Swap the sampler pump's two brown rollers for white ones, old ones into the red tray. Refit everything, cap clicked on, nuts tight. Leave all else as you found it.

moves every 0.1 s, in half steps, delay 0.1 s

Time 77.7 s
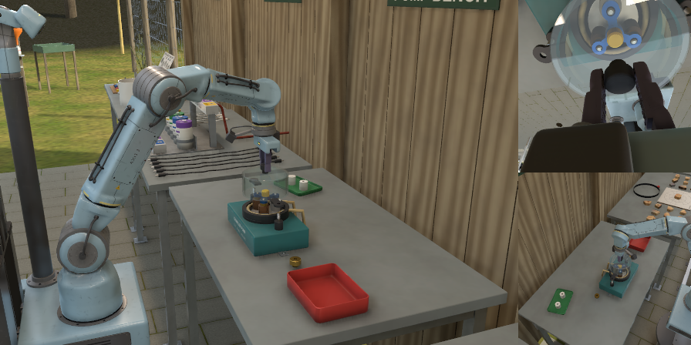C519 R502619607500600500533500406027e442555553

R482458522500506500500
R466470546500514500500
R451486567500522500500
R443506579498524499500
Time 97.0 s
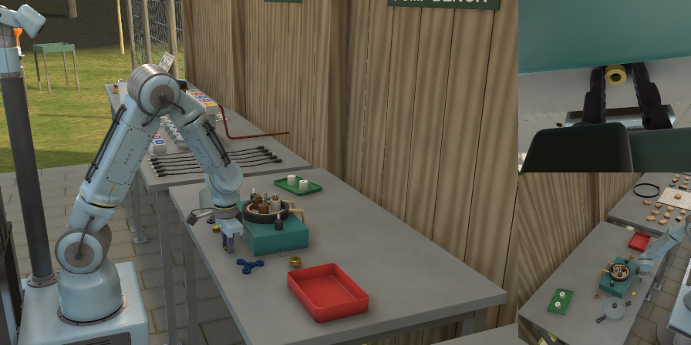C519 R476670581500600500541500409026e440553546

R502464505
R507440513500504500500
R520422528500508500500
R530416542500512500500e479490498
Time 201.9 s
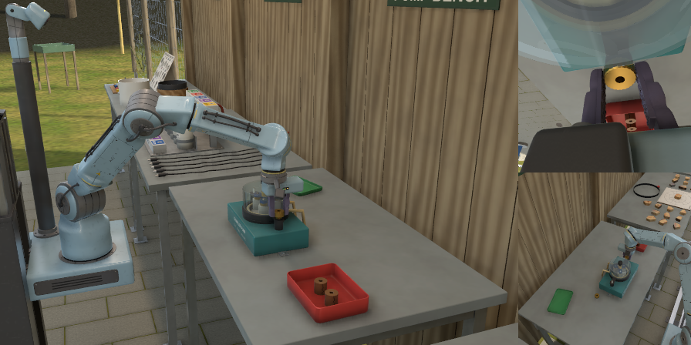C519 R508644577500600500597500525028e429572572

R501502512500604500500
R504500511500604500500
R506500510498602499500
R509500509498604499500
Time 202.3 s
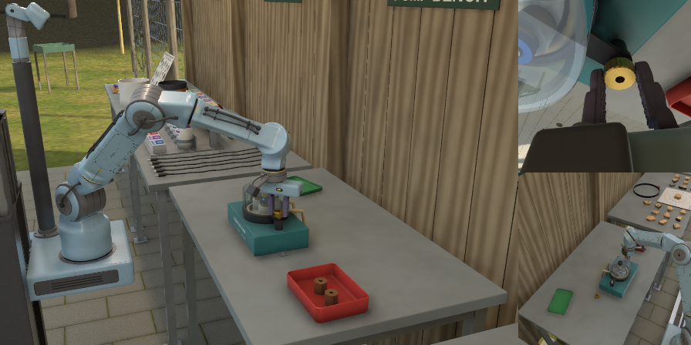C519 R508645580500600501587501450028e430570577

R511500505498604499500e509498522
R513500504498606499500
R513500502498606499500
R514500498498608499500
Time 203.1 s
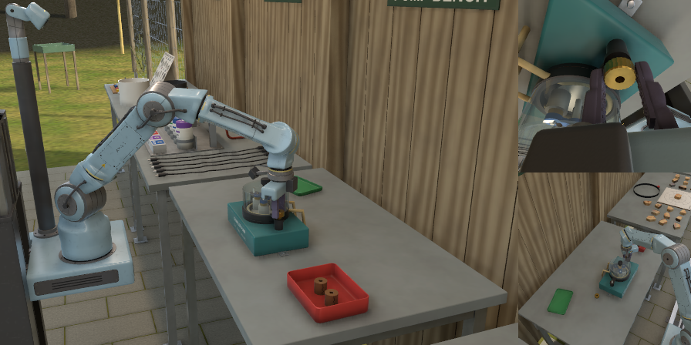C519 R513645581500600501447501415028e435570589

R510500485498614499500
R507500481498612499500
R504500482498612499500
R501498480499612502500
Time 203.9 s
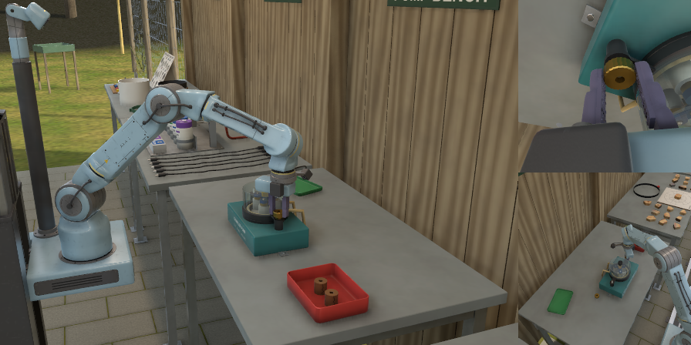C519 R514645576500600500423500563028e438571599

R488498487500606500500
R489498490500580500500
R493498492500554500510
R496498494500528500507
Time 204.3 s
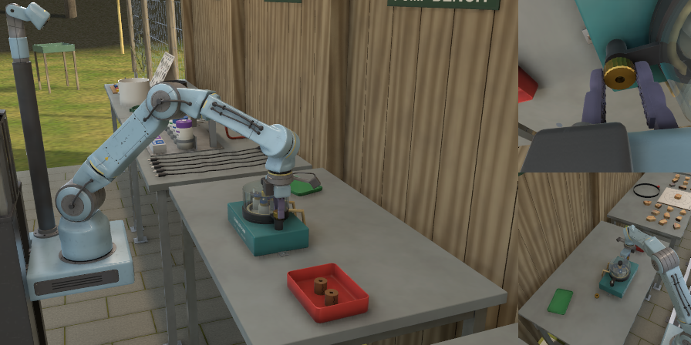C519 R512645575500600500481500598029e438570603

hold
hold
hold
hold
R505500498499468502500
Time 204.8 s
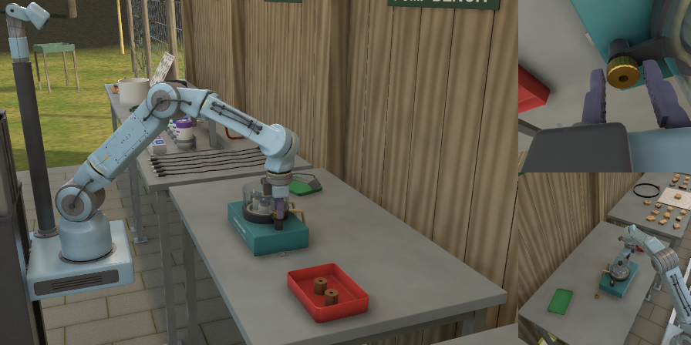C519 R512645574500600500488500599035e438570604

R510500498499434502500
R513502502500412500500
R512500508500396500500
R512500513500390500500
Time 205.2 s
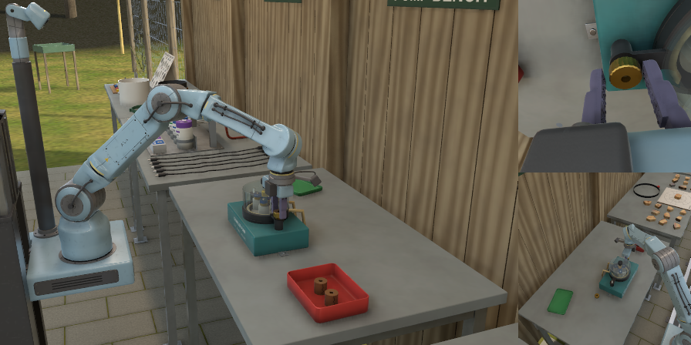C519 R514645574500600500449500586035e439571601

R509500513500390500500
R505500516500388500500e496500473
R503500517500388500500
R499500515500388500500
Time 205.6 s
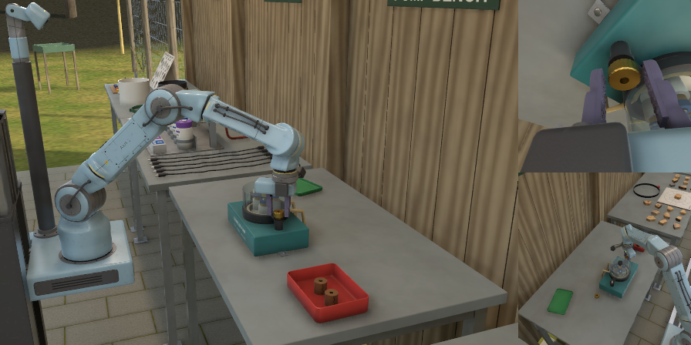C519 R516645577500600500402500519035e438571596

R496500518500388500500
R492500516499388502500
R491500513499388502500
R488500510500390500500
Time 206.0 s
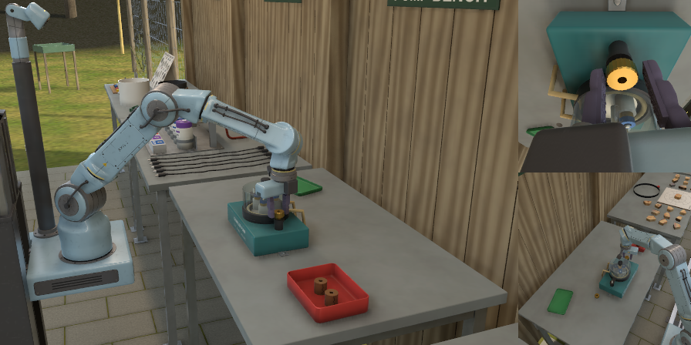C519 R515645581500600500421500439035e436571592

R484500505500388500500e483492471
R482500504500388500500e482494469
R484502501500392500500
R485500499500392500500
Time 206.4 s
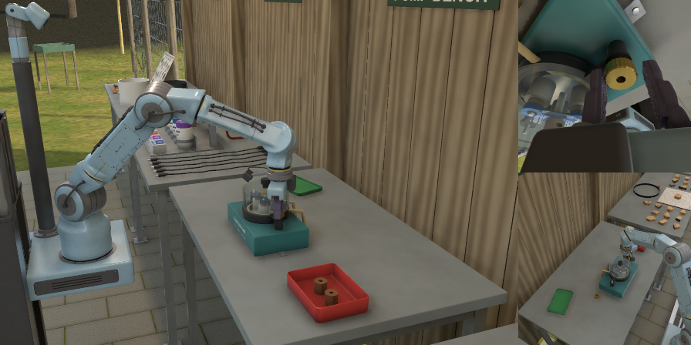C519 R512645582500600500493500400035e433569586

R485500495500392500500
R487500491500394500500
R490500488499396502500
R491502487499398502500e492508467
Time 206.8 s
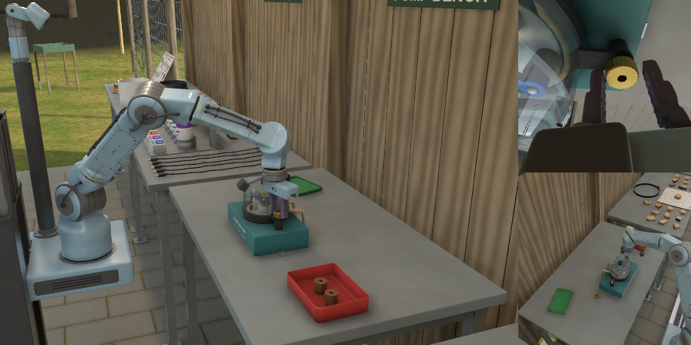C519 R509645581500600500567500426035e430569581

R494502486502398501500
R496500485502396501500
R500500487500398500500
R503500486500400500500
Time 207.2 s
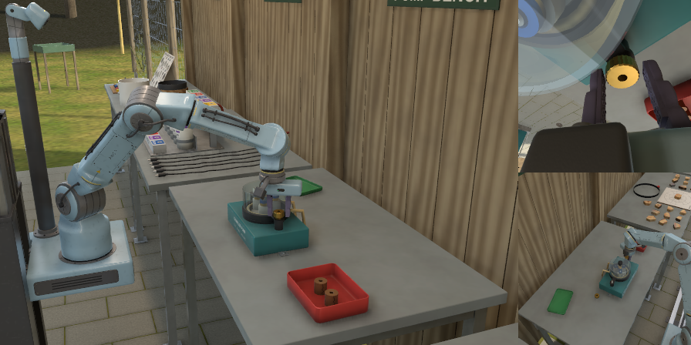C519 R507645578500600500600500494035e429571574

R505500485500406500500
R506500492500426500500
R506500496502446501486
R506500501500470500500
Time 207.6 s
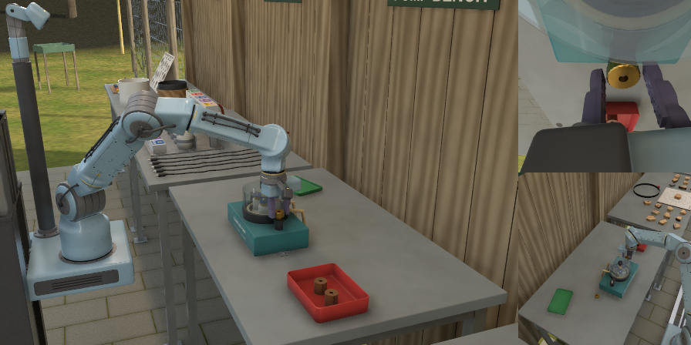C519 R508645575500600500581500558035e429573570

hold
R498500499
hold
hold
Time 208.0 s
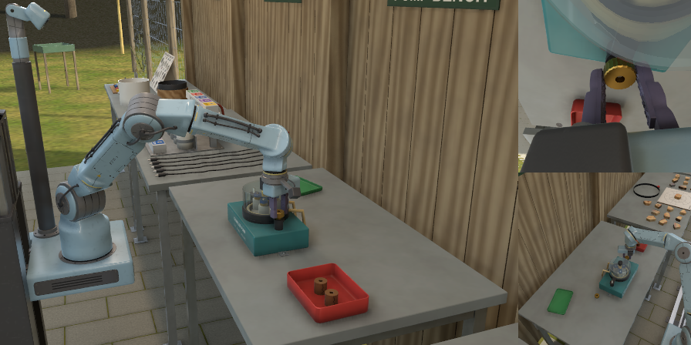C519 R509645576500600500573500569028e429574569

R498500499500502500490
hold
hold
hold
hold
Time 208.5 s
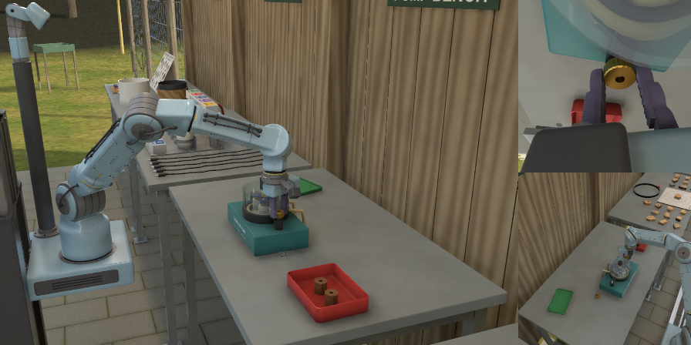C519 R509645576500600500573500568028e429574570

R496500503500532500500e500500500
R493502505500564500500
R494502508500586500500
R495502511500598500500
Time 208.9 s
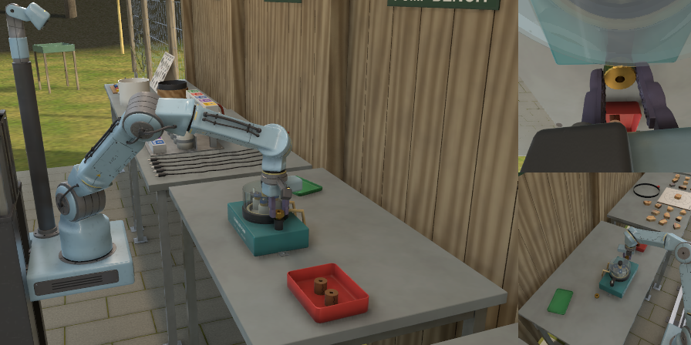C519 R508645576500600500590500543028e429573570

R498502513500602500500
R501500512500602500500
R504500511500602500500e504492522
R506500510500604500500e507494521
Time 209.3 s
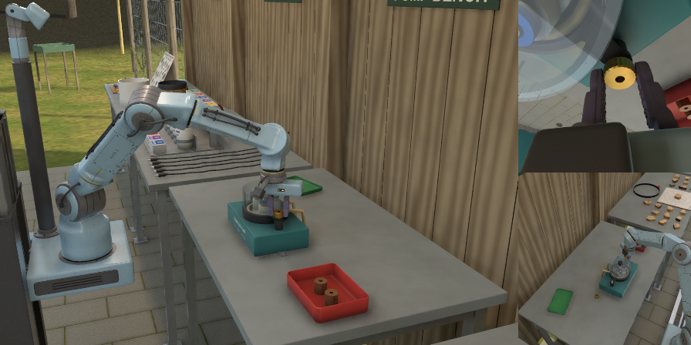C519 R508645579500600500595500469028e429570576

R509500509498604499500e509494527
R512500508498606499500
R513500504498606499500
R514500503498606499500
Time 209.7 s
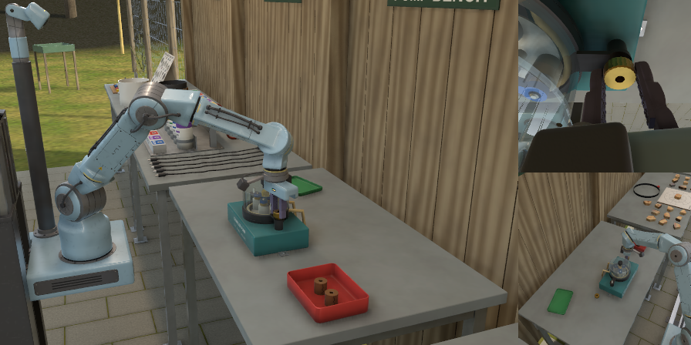C519 R510645581500600501544501410028e431569581

R516500499498606499500
R515500496498608499500
R515500492498612499500
R514500489498612499500e513508518
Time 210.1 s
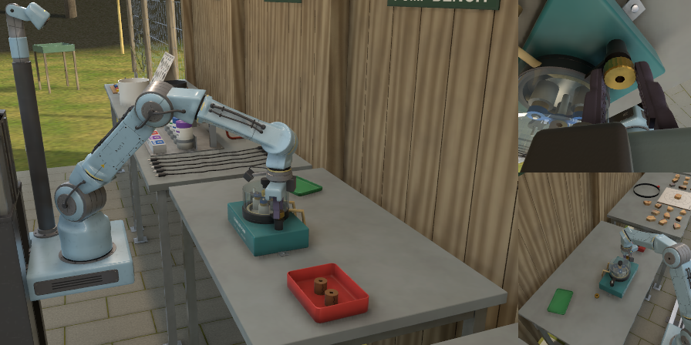C519 R512645582500600501466501406028e434569588

R513500487498612499500
R511500483498612499500
R507500481500612500500
R505498480500610500500
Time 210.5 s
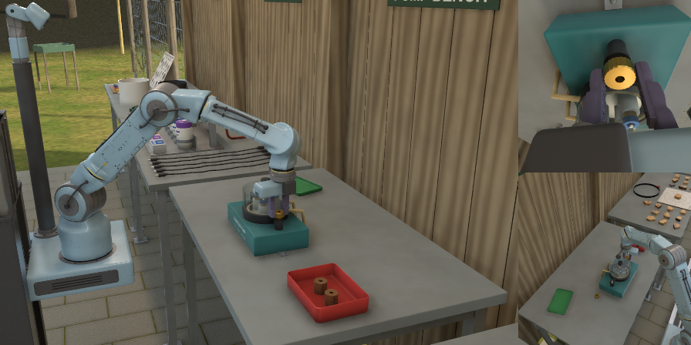C519 R515645580500600500407500464028e436571592

R501498480500612500500
R499498479499614502500
R494498481499614502500e505500516
R491498482499610502500e501496516
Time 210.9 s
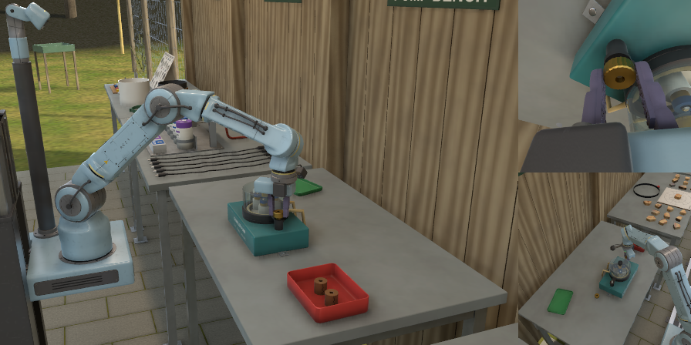C519 R515645577500600500411500546028e438571597

R490498484499612502500e501498521
R488498487499604502500
R489498490499582502500
R493498492500554500510
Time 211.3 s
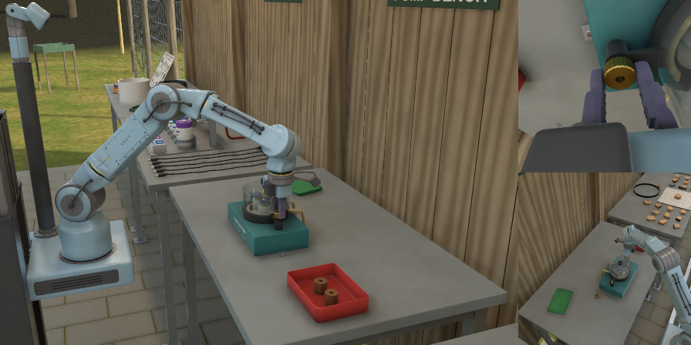C519 R513645575500600500470500596028e439571602

R495498493500526500507
hold
hold
hold
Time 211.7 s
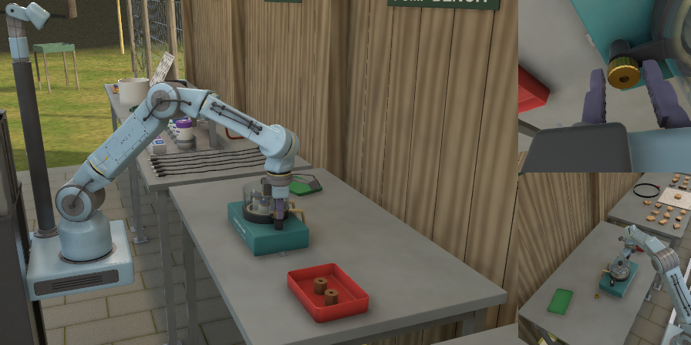C519 R512645574500600500488500599035e438570603

hold
R505500498500470500500
R510500498500436500500
R513500502500412500500
R513500509500396500500
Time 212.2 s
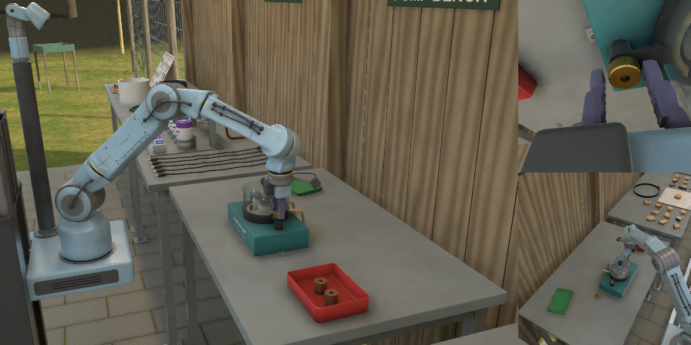C519 R513645574500600500465500594035e439571601

R512500513500388500500
R509502513500386500500
R506502514498388499500e496502476
R503500517498390499500e495500475
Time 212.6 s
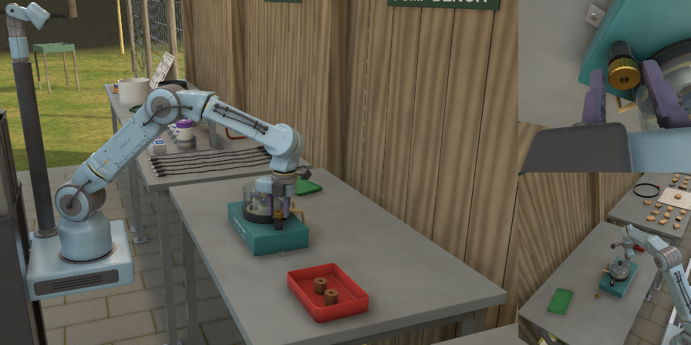C519 R515645576500600500408500539035e439572597

R498498517499388502500e493498479
R496500516499386502500
R493502514500388500500
R489500513500390500500
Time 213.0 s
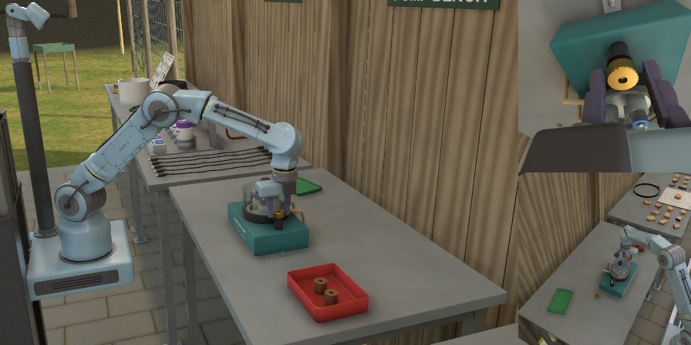C519 R515645580500600500410500456035e437571592

R487498512500388500500
R485500508500388500500
R483500503500388500500
R484500501499392502500e486498470
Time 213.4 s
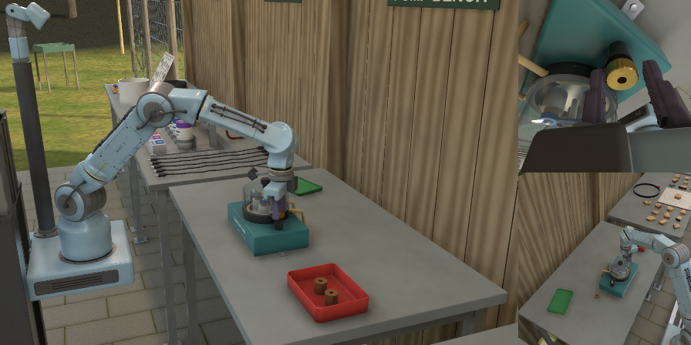C519 R513645582501600500473500404035e434569588

R485500499499392502500
R485502495500394500500
R487500491502392501500
R488500487502394501500
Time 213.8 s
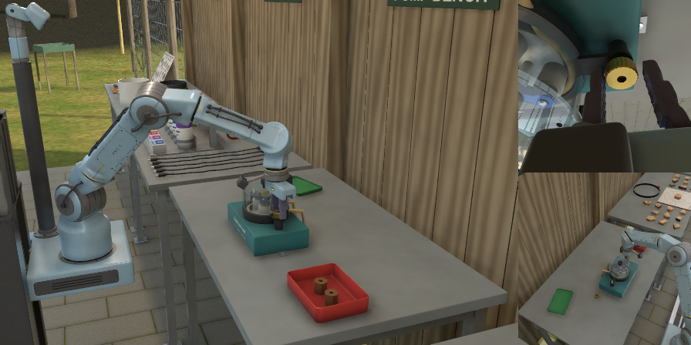C519 R509645582500600500551500414035e431569582

R491502487500396500500
R493500487500398500500
R496500487500396500500e495512466
R501500485500400500500
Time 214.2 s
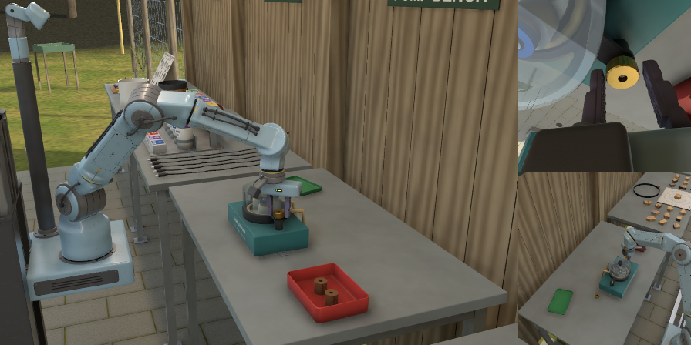C519 R507645579500600500597500476035e429570576

R504500484500400500500
R505500489500404500500
R507500490500422500500
R509500496501446503485
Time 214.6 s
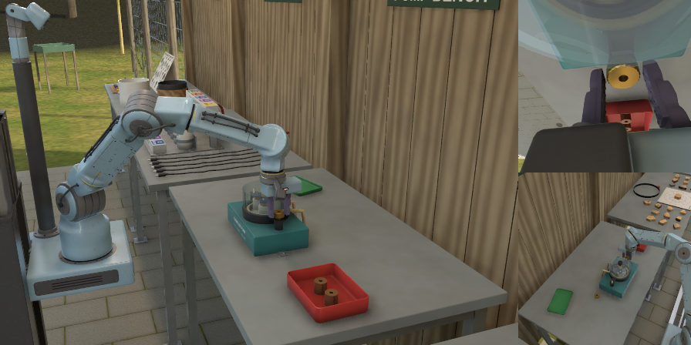C519 R508645576500600500588500548035e428573570

R506500501501472503500
R502502501500492500500
hold
hold
